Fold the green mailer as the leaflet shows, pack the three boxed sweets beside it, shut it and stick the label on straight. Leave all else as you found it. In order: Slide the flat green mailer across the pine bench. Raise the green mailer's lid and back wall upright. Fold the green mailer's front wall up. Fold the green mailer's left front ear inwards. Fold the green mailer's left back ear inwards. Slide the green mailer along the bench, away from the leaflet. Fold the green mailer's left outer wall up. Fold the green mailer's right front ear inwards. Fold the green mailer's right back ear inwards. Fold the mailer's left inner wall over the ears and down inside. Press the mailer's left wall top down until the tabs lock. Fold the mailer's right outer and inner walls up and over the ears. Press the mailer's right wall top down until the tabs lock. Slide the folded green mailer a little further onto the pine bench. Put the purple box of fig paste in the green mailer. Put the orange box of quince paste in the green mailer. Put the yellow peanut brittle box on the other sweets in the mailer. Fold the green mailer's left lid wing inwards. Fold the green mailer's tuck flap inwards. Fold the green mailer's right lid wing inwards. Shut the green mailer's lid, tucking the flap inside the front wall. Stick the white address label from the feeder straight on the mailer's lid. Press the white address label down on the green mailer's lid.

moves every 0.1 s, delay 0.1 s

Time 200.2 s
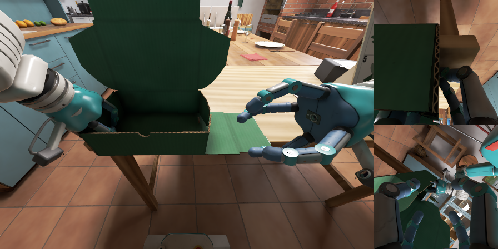C542 R526534279404526493473406521066t500460623i540500623m500540623r460500623e621528230 L451553305504590543430534437010t500513622i511500622m500489622r486500622e380511260 E500543

R518541483491510511500
R514541486491511511500
R510540489491511511500
R505538493491511511500
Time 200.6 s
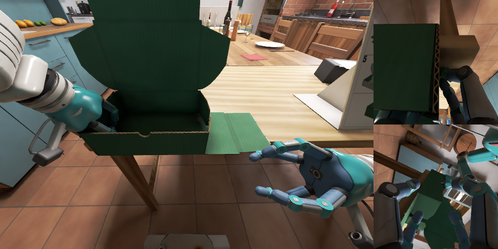C542 R534554272401507508497408539066t500460623i540500623m500540623r460500623e613533203 L451553305504590543430534437010t500513622i511500622m500489622r486500622e380511260 E500543

R501536497491511511500
R496532501491511511500
R492527505490511511500
R489522510490511510500
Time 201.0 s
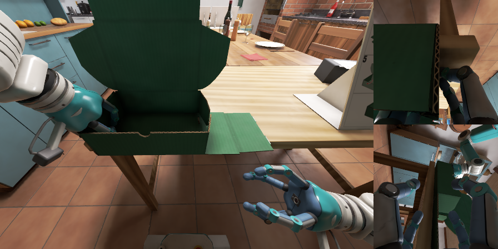C542 R533568273404492525520416550066t500460623i540500623m500540623r460500623e600539197 L451553305504590543430534437010t500513622i511500622m500489622r486500622e380511260 E500543

R486517513490511510500
R482512517490511510500
R480507519491511509500
R487502512495507506500
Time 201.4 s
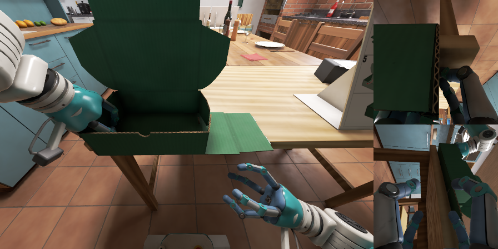C542 R526574280410484541539427556066t500460623i540500623m500540623r460500623e590543198 L451553305504590543430534437010t500513622i511500622m500489622r486500622e380511260 E500543

R496500503498502502500 Li481499488r524499484
hold
hold
R499495506
